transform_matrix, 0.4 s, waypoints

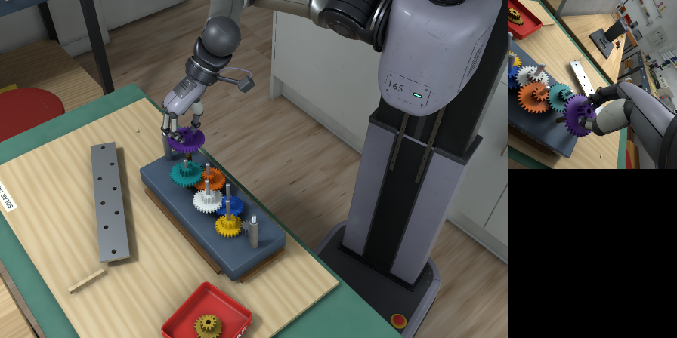R 410 -311 1022, 0 0 -100, 95 -31 0, 17, tips 12 24 104, 21 54 105, 5 54 105, -8 36 47. Base. Camera 928 239 1730, -54 -40 -74, -60 80 1
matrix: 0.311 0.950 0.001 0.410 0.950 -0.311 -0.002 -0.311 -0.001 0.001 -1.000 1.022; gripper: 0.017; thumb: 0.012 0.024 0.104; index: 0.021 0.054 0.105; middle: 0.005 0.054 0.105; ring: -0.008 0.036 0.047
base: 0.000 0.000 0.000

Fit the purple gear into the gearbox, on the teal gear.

matrix: 0.318 0.948 0.001 0.410 0.948 -0.318 -0.002 -0.312 -0.002 0.002 -1.000 0.999; gripper: 0.002; thumb: 0.014 0.043 0.098; index: 0.019 0.043 0.101; middle: 0.005 0.044 0.101; ring: -0.008 0.035 0.048
